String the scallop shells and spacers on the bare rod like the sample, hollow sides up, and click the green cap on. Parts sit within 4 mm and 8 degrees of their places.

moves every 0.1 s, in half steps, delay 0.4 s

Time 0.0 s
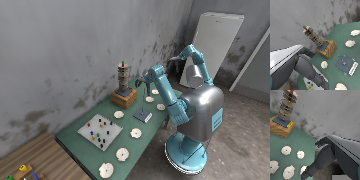C538 R586626499500600500440500580096t515488623i521606624m504606625e650612522 L516628419500600500560500420096t515512623i521394624m504394625e564632366

hold
Lm500502500
Li498500500m500519499
Li496500500m500544485
Li495500500m501555462
Lm502542456
Li498500500m502519468
Lm501505486
Lm500501493
Lm500500495
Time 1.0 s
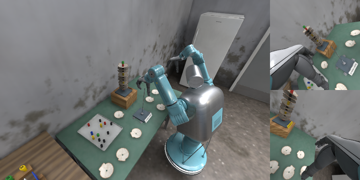C538 R586626499500600500440500580096t515488623i521606624m504606625e650612522 L516628419500600500560500420077t515512623i517395624m505446600e564632366

Lm500500497
Ri501500500
Ri502500500m501500500
Rm502500500
Rm502500500
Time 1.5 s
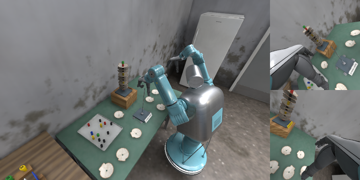C538 R586626500500600500440500580096t515488623i521606624m504606625e650612522 L516628419500600500560500420072t515512623i516395624m506456575e564632366

hold
Ri501500500
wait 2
R501496499 L501496499
R503486497e504488496 L503486497e486498495
R504474496501500501500e505474491 L503474497e477490492
R503462494e507464490 L501462496501500501500e478476491
R501452499e507460487 L503454497e484464493
R500444500e508456480 L501444499e489454498
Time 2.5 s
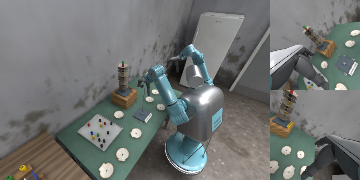C538 R586626499500600500440500580096t515488623i524605624m506606625e650612522 L517628419500600500560500420072t515512623i516395624m506456575e564632366

R501450499e508458483 L501450499e491454497
R501456499e507460487 L500456500e494458495
R500458500e507460490 L500460500e496458493
R500458500e508460488 L500458500e498456493
R500458500e508460488 L500456500e497456494
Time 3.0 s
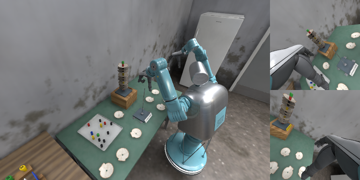C538 R587614498500600500440499580096t515488623i524605624m506606625e652603519 L517615418499600500560501420072t515512623i516394624m506456575e560624365

R499458501e507460487 L499456501e497456494
R499460501e507460490 L499460501e498458493
R499458501e507460490 L499458501e500456494
R499458501e507460490 L499458501e500456494
R499458501e505460489 L499458501e500456494
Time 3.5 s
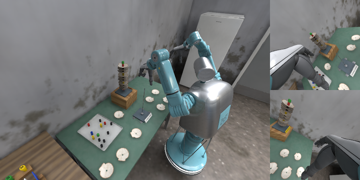C538 R587603498500600500440499580096t515488623i524605624m506606625e654592515 L518605418499600500560501420072t515512623i516394624m506456575e559612364

R499460501e507460490 L499460501e498456496
R499460501e507460490 L499460501e498456496
R499460501e505460489 L499460501e497456497
R497464503e504462493 L497464503e496460496
R497474503e504466501 L497474503500500500500e493468493
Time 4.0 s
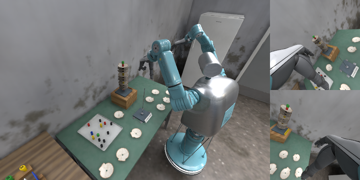C538 R587591499500600500440499580096t515488623i524605624m506606625e655581512 L517593418499600500560501420072t515512623i516394624m506456575e559600362

R497486503499500499500e503480503 L497486503e490484496
R497498503 L497496503
hold
hold
hold
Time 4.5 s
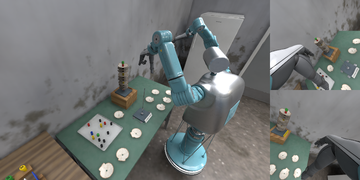C538 R586582499500600500440500580096t515488623i524605624m506606625e657571510 L517584419500600500560500420072t515512623i516394624m506456575e558590361

hold
L500500500
L494506497503500497500
L487518491507498493500
L477532487511498488500
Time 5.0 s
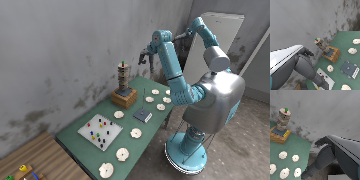C538 R586583499500600500440500580096t515488623i524605624m506606625e656571510 L516584419500600500560500420072t515512623i516394624m506456575e557589361

L470546488514500485500e478548488
L463558496518502481500e470560491
L462570505521504478500e462572497
L461580521522508477500e456580506
L463584545520512475500e450586521
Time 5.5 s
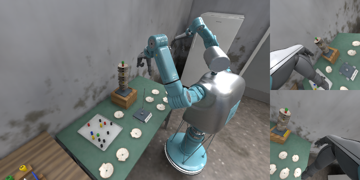C538 R586582499500600500440500580096t515488623i524605624m506606625e656570510 L513589418506600506561501421072t515512623i516394624m506456575e554594360

L472584570520516475500
L486580597518522475500
L501566619516528480500e440572575
L517556637511532483500e443556590
L537540650508536486500e451542602
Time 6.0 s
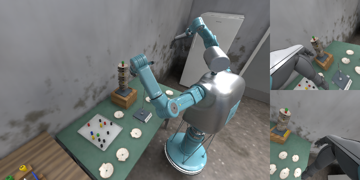C538 R586582499500600500440500580096t515488623i524605624m506606625e656570510 L504608424528593523556504417072t515512623i516394624m506456575e544613361

R501500501 L554530655504538490500e457526610
L568522652501538493500e468510610
L579512638499536499500e478494603
L583504622497534503500e486484597
L580500602496530504500e493478587
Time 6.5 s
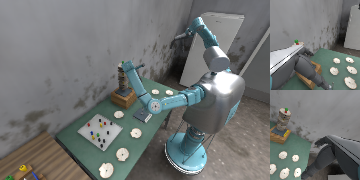C538 R586583499500600500440500580096t515488623i524605624m506606625e656571510 L510623459550584521531505405072t515512623i516394624m506456575e529631382

L570498580496524504500e498478572
L558498560496518507500e502480557
L544498541497512506500e503482538
L525498523499506504500
L509500508
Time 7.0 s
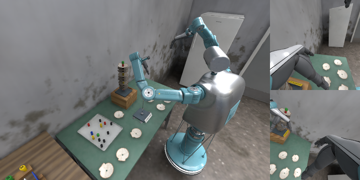C538 R586582500500600500440500580096t515488623i524605624m506606625e657570510 L531625490553585501500502400072t515512623i516394624m506456575e524629410

hold
hold
hold
hold
R499500499499500501500
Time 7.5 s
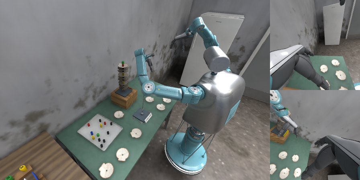C538 R586582500500600500440500580096t515488623i524605624m506606625e657570510 L539625498549587496492500400072t515512623i516394624m506456575e525625419

R497504494494498503500
R493508488487496505500
R488512481479494508500e505504515
R488514472472492509500e511504521
R488514464462490511500e512506528
R489512454452490513500e511512535
R490508447442492512500e515516539
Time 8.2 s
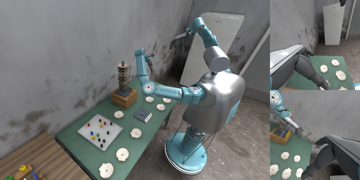C538 R585583498498600495439503579096t515488623i524605624m506606625e656571512 L539625497550587496492500400072t515512623i516394624m506456575e525625419

R497500439432494511500e517518543
R505490433421498508500e520522549
R513474430412500506500e523526552
R519456436404504497500e524530553
R524440448395508489500e529534554
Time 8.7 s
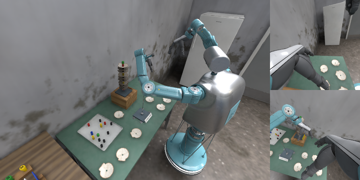C538 R582586488490593464432520571096t515488623i524605624m506606625e660573519 L539625497550587496492500400072t515512623i516394624m506456575e525625419

R529424464388512482500e533538556
R529412489382514474500e536542555
R525404518377516464500e541546555
R517408549373516454500e541550552
R507422580370516446500e541554550
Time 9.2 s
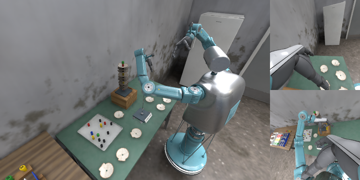C538 R585575467485533407432565533096t515488623i524605624m506606625e666580532 L539625497550587496492500400072t515512623i516394624m506456575e525625419

R494446609369516438500e542556545
R484478628370516430500e552554541
R479516639372516426500e553556537
R476554642372516423500e552554529
R479592636376516422500e553554525
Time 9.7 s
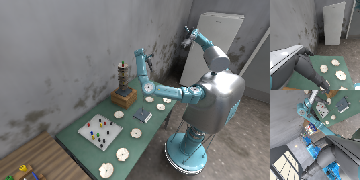C538 R589551472468445423454580462096t515488623i524605624m506606625e677592546 L539625497550587496492500400072t515512623i516394624m506456575e525625419

R487630622381516419500e554552521
R500656602384518419500e553544514
R518674577391520420500e553538508
R537682551398522421500e554540507
R556682528408522422500e548536501
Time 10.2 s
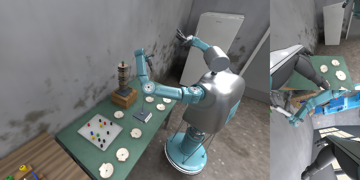C538 R583553510419442512476512404096t515488623i524605624m506606625e690606554 L539625497550587496492500400072t515512623i516394624m506456575e525625419

R571674506418524423500e548526498
R582660489427524426500e544524497
R588642479436522431500e539524496
R591622470444520437500e535520495 L500500500
R589602466453518442500e528516493
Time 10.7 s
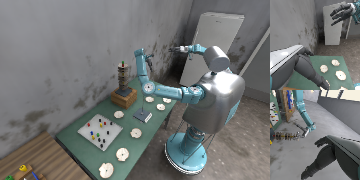C538 R590606533421547539440449439096t515488623i524605624m506606625e705618557 L539625497550587496492500400072t515512623i516394624m506456575e525625419

R584580466462514447500e525510494
R573562469470512456500e521510495
R560546474478510465500e515508495
R546530480484506474500e511506497
R531518488490504482500
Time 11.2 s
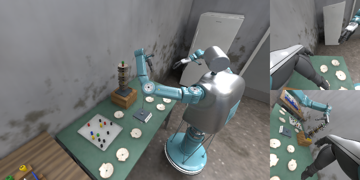C538 R615643526470595507406472480096t515488623i524605624m506606625e715624555 L539625497550587496492500400072t515512623i516394624m506456575e525625419

R514508494495502490500
hold
hold
hold
hold
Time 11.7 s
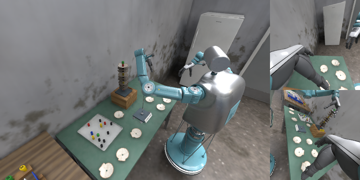C538 R630655519498599488400497491096t515488623i524605624m506606625e720626554 L539625497550587496492500400072t515512623i516394624m506456575e525625419

hold
B499506502
B499515505
B498527509
B496537512
B495546515
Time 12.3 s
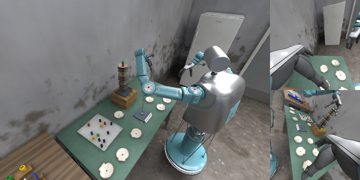C538 R631655518500599488400499491096t515488623i524605624m506606625e720626554 L539625497550587496492500400072t515512623i516394624m506456575e525625419

B494553518
B493559520
R499500499 B493564521
B493566522
B493566522
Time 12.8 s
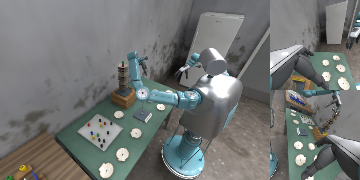C538 R614655504500599488401499487096t515488623i524605624m506606625e704626545 L523625479550587498497500400072t515512623i516394624m506456575e514625403

B493564521
B493561520
B494556519
B495549517
B496540514
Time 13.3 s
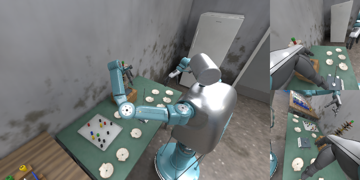C538 R582655475502599488402499478096t515488623i524605624m506606625e670626524 L494625443550587502505500400072t515512623i516394624m506456575e491625367

B496531510
B498521507
B499510503
hold
hold
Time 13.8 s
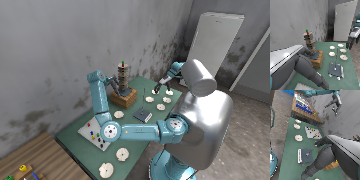C538 R560655451502599488404499472096t515488623i524605624m506606625e642626504 L473625413550587506511500401072t515512623i516394624m506456575e475625335

hold
hold
hold
hold
R502506504 L496512502t500499500i500501500
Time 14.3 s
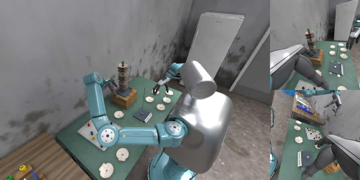C538 R557655448502599488404499472096t515488623i524605624m506606625e637626500 L471625410549587506512500401072t515512623i516394624m506456575e472625329

R505514510 L489528500t500494502i499506502
R506530520 L477552501500498500500t500488501i500511501
R511542529500498500500 L469572501500496500500t500485501i500515501
R513554539500494500500 L462590500500492500500i500512500
R516564545500488500500 L458602501500486500500t500490500i500510500
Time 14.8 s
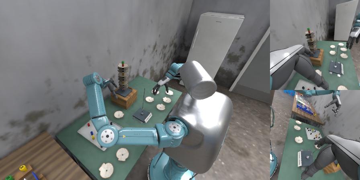C538 R557656448502599488404499472096t515488623i524605624m506606625e638626500 L470627409549587506512500401070t515511623i516396624m506456575e472626329

R517570546500482500500 L458606501500482500500t500488500i500512500
R520572546500480500500 L456606500500480500500t500488500i500512500e509534473
R523574546500478500500 L456604500501480501500t500490500i500511500
R524574545500476500500 L456604500501480501500t500491500i500511500
R525576543500476500500 L456606500500480500500t500491500i500505500
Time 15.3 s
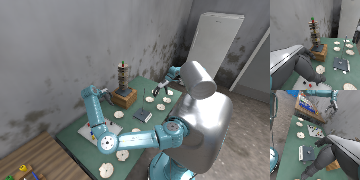C538 R561669457503599488406499466096t515488623i524605624m506606625e647632498 L461648410549586510519500402043t515494625i515414626m506456575e473635325

R527576542501478501500 L455606501499478501500t500499500
R527576539503478500500 L458604501499478501500t500497499i500506499m500500499
R528576537501478499500 L458602501500480500500t500498500i500503500m500500499
R525572535500480500500 L455602501500482500500t500497499i500502499
R522564532500484500500 L456600500501484501500t500492499i500506499m500500498e506532525
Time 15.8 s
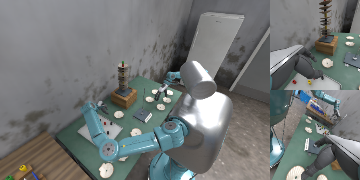C538 R567689469505599488415498447096t515488623i524605624m506606625e654637495 L450676411547586518537500407020t515478625i516429626m506457574e475645321

R516552526 L462584500500488503500t500499500i499500500m500500501
R513542521 L469568501t500496499i500504499m500499500
R509528514 L476546502t500502501i500497501m500500502
R505516510501498501500 L484528502m500500501
R502506504 L493512502
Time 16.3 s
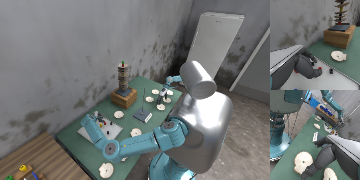C538 R574707478507599489425498434096t515488623i524605624m506606625e655642494 L438703411543586526552500414013t515473624i516435625m506457573e477654325

R500502500500500500500
hold
hold
hold
L500504506
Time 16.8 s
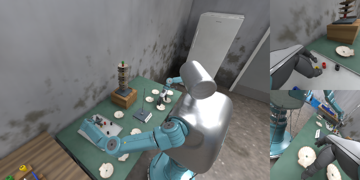C538 R576713481507599490426498433096t515488623i524605624m506606625e655644494 L433712412542587526553500415015t515475625i516432626m506457574e478658333

L502510516
L506522525
L511532529
L514538526
L515538519
L513532512
